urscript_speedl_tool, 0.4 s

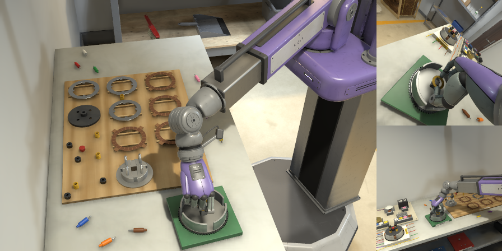R 39 936 736, 0 100 -1, 28 0 -96, 10, tips 18 26 105, 18 68 105, 7 33 73, -8 29 66, -17 31 59. Base. Camera 1847, 0 67 74, 100 0 0

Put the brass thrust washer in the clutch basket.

speedl(in_tool([0.001, 0.000, 0.026, 0.00, 0.00, 0.00]), a=5)
rq_move(255)
set_thumb([0.000, 0.000, 0.000])
set_index([0.000, 0.000, 0.000])
set_middle([0.000, 0.000, 0.000])
set_ring([0.000, 0.000, 0.000])
set_little([0.000, 0.000, 0.000])
set_base([0.000, 0.000, 0.000])
